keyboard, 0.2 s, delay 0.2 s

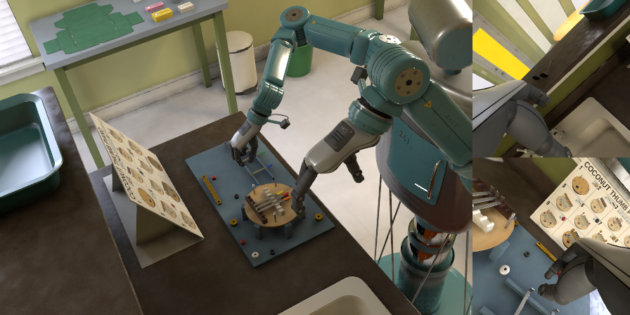R -103 1050 1099, -1 100 0, -89 -1 -45, 4, tips 15 33 124, 16 60 126, 6 43 74. L 74 612 552, 0 100 0, 89 0 45, 96, tips 15 12 123, 21 -106 124, 4 -106 125. Base. Camera 1137, -9 68 73, 99 13 0

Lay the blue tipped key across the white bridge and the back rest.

R> f9
